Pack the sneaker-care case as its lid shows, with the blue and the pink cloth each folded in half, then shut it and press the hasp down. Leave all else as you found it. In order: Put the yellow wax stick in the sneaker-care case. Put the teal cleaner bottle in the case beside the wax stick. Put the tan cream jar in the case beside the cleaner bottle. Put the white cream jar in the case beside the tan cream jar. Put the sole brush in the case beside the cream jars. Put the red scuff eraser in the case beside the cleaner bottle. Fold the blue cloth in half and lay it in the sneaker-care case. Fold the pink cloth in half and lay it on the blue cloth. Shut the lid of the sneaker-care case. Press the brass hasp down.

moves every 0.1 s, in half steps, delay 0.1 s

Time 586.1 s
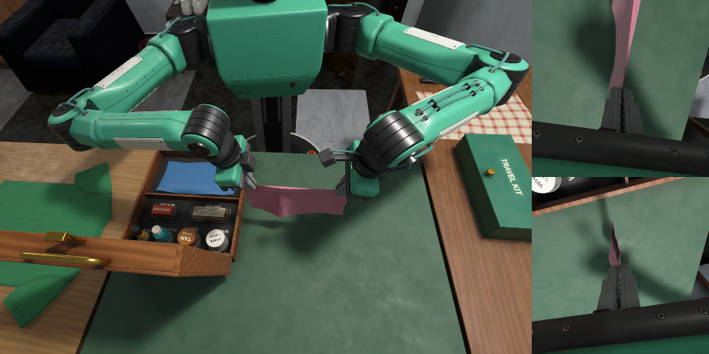C556 R478644347528596506512491599003e382615373 L531644341477597513512490599002e618608387

R403500594508498500500 L403498596506498499500e459492472
R403500594508498500500 L402498598506498499500e450492467
R401500594508500500500 L403498596508500500500e446490467
R400500591509500498500e409504597 L401500594508500500500e439486465
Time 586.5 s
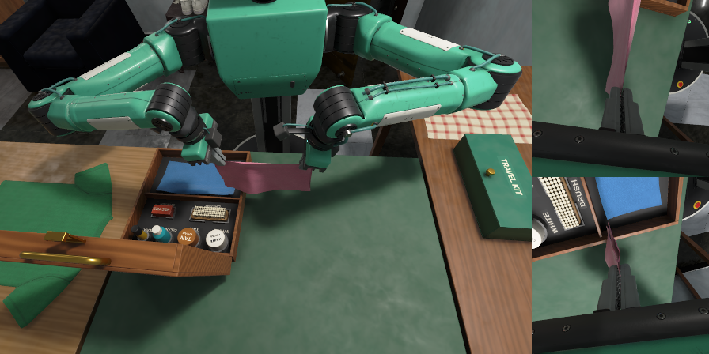C556 R458644366528595510511486598003e362616388 L511644360477596516511486598002e611606382

R401500587509498498500e416500609 L400498589506500499500
R406498576508498500500 L405498578506500499500
R410498565 L410500567506500501500
R416500552506500501500 L415500554506500501500
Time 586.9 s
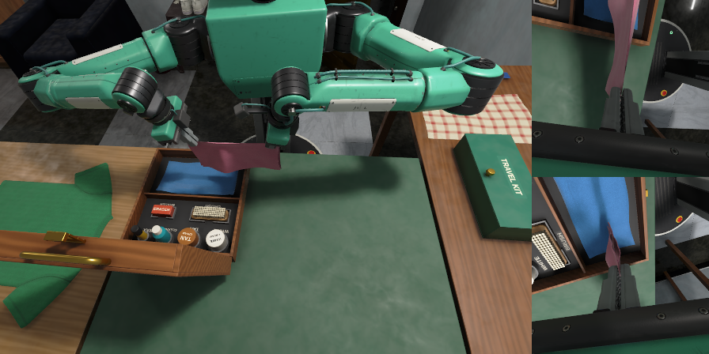C556 R440644381529595514511482598003e344617410 L493644375478595520511482598002e597602375

R417498546506500501500 L415500547
R414498543506500501500 L414498543504500501500
R412498541506500501500 L412498541504500501500e410490480
R417502536 L417502538504500499500e411490485
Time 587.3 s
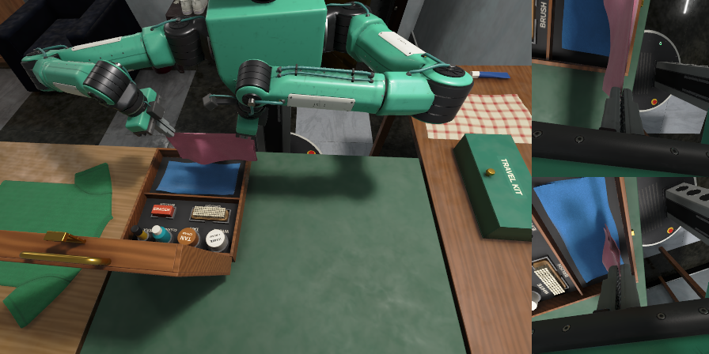C556 R420644392529594518511478597003e334617433 L473644386478595523511478597002e580601369

R428508534504500501500 L428508534504500499500e423500488
R454524530 L452526530e451514490
R480542524 L480544524e475520494
R497546528 L498550526
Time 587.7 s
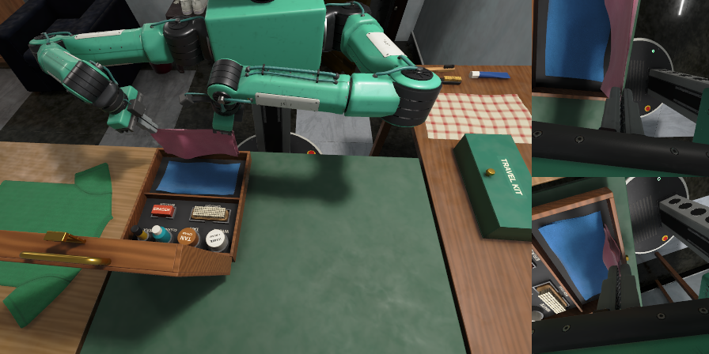C556 R408648399530593520511476597003e331617452 L460648393478594526510476597002e565600367

R503542532 L505544532
R503542521 L503544521
R500544498498498501500 L500544500498500501500
R498548473 L498548473
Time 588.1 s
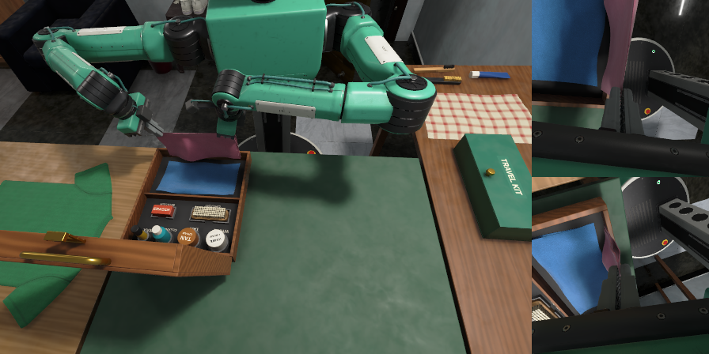C556 R408656403529593520511476596003e330616460 L461656397478594525510476597002e564604366

R497548454496500501500 L496550456498500501500
R496546448 L496550448496500499500
R496546448496500501500 L496548448496500499500e499524498
R496546448496500501500 L496546448496500501500e494520499
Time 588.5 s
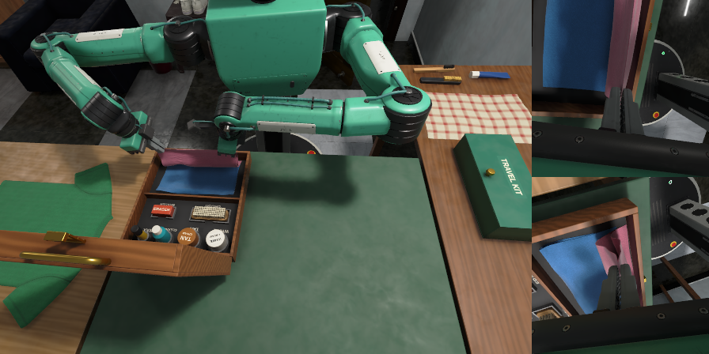C556 R407668394529594518510478597003e331617455 L460667388478595523510478597002e564610365

R497546446495500503500 L497548446496500501500
R497546446495500503500 L497548446496500501500
R496546448494500501500 L496548448496500501500
R496544448 L496546448496500499500
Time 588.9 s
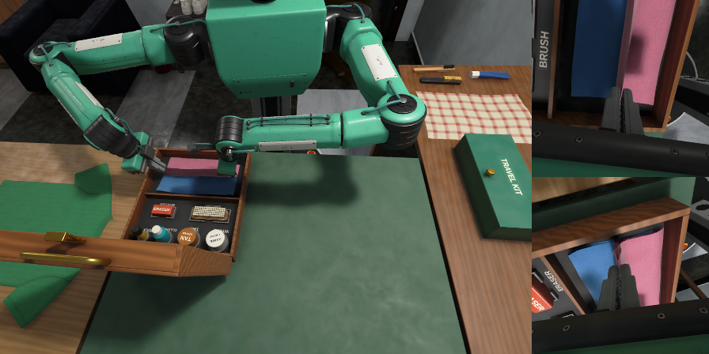C556 R406677383529594516510480598003e331620446 L458677377477595521510481598002e563615365

R496540450496500501500 L496542450496500499500
R498532456 L496536458
R500522467 L498524467
R500510482 L500512482
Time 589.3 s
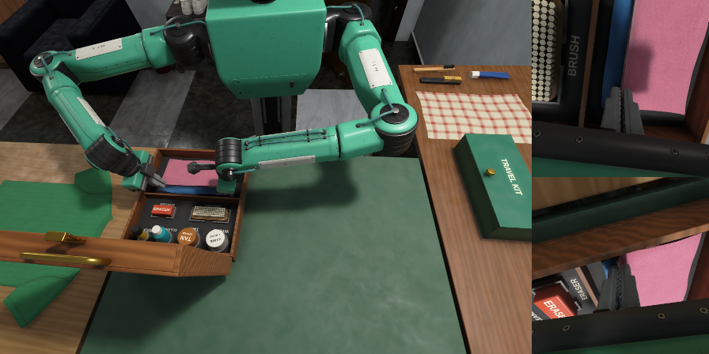C556 R404685373529595514510482598003e333624439 L457684368477595520510482598002e562621365

Re503498488
hold
hold
hold
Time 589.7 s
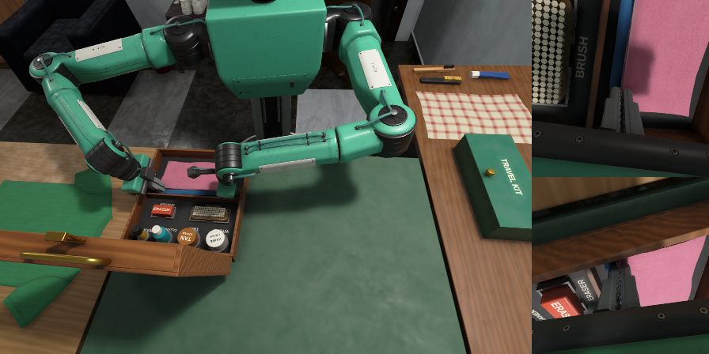C556 R404686372529595514510483598003e333624437 L457685366477595520510482598002e561622365

R502496500500502500513 L502498500498500500513
R502494500 L502496500499502498500
R502492500 L501494502
R502492500 L501492502500500502500
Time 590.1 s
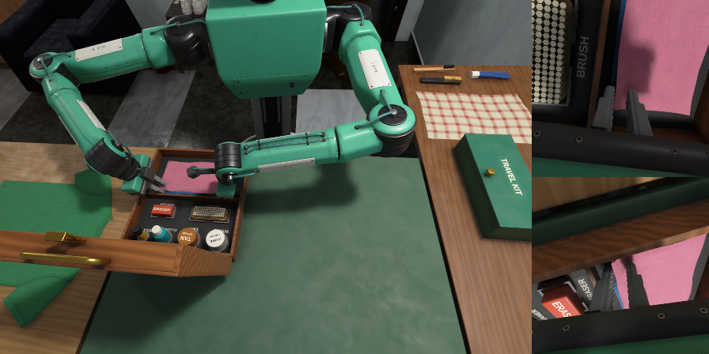C556 R404686372529595514511482598016e333624437 L457685366478596519511483598015e561622365

R501494502500498502500
hold
hold
hold
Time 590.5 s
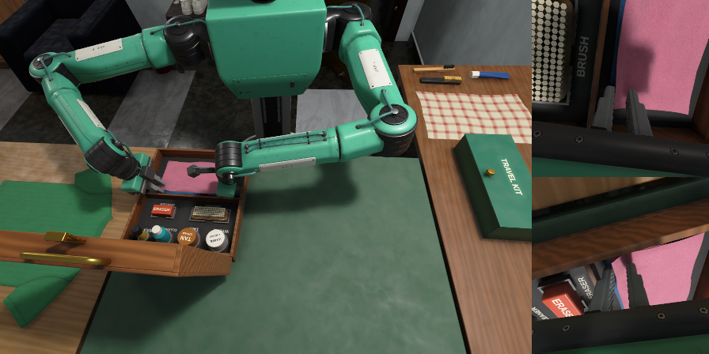C556 R404685372528595514510483598016e333623437 L457685366477595519511483598015e561621365

hold
hold
L504498501
hold
L504498501
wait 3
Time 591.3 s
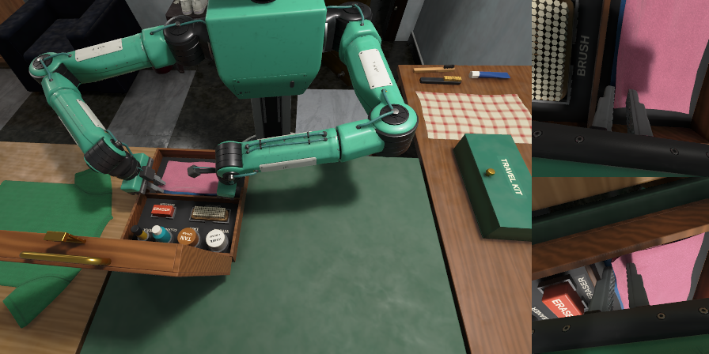C556 R404685372528595514510483598016e333623437 L458685366477595519511483598015e562621365

R502494500 L501494502e500492500
R502486500e501488496 L501486502e496486499
R501476502e500478498 L501476502e498478500
R501468502e500470498 L501470502e498472500
R501460502e500462498 L501460502e498462500
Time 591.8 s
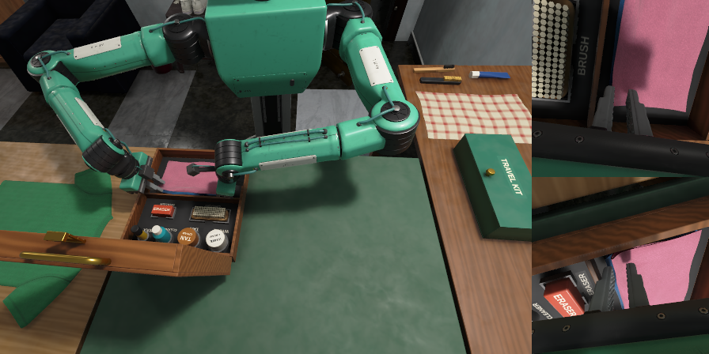C556 R404683372528595514510483598016e333621437 L458682366477595519511483598015e562618365

R502452500e500456498 L501454502e498458500
R501444502e500452498 L501446502e498452500
R501438502e500452498 L501440502e498450500
R501446502e500454498 L502444500e498454500
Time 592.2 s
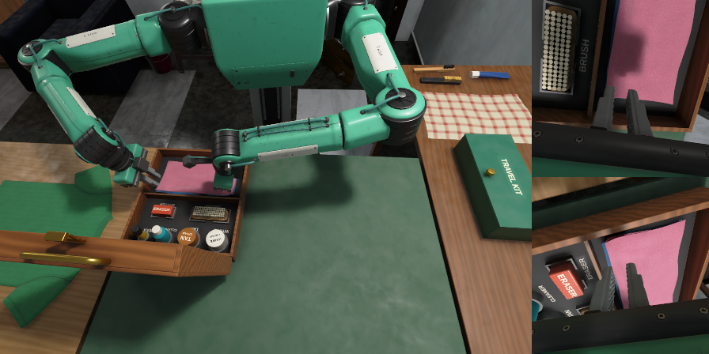C556 R404673372528595514510483598016e333612437 L458673366477595519511483598015e562609365

R502450500e500456498 L502450500e498456500
R502452500e501454496 L502452500e498454500
R501454502e500454498 L503454503e498456500
R501450502e500452498 L503450503e498454500
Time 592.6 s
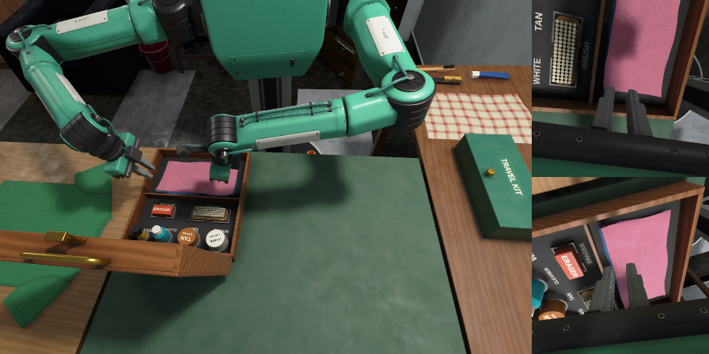C556 R404662372528595514510483598016e333602437 L458662366477595519511483598015e562599365

R501450502e500454498 L501450502e498454500
R501448502e500454498 L501448502e496454499
R501454502e500454498 L501454502e496456499
R503454503e501454496 L501454502e498456500
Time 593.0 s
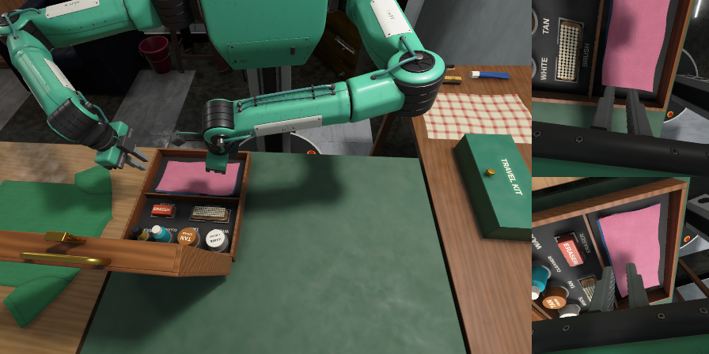C556 R404654372528595514510483598016e333592437 L458653366477595519511483598015e562589365

R504452501e501454496 L501452502e498456500
R501450502e500454498 L501450502e498456500
R501448502e500454498 L501448502e498454500
R501448502e500452498 L501450502e498452500
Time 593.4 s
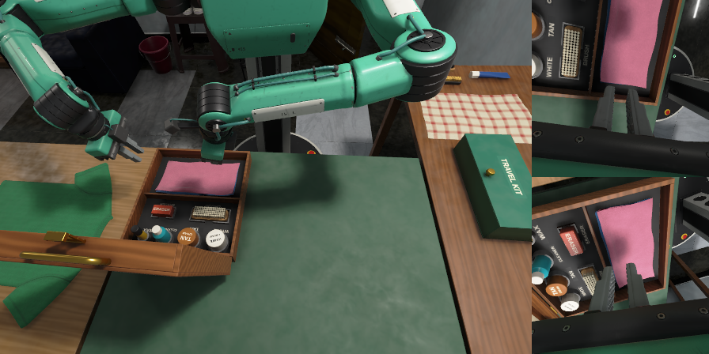C556 R404643372528595514510483598016e333582437 L458642366477595519511483598015e562579365

R501452502e501452496 L501452502e498454500
R501454502e500456498 L503454503e498456500
R502450500e500456498 L502450500e498456500
R502450500e501454496 L502450500e498456500
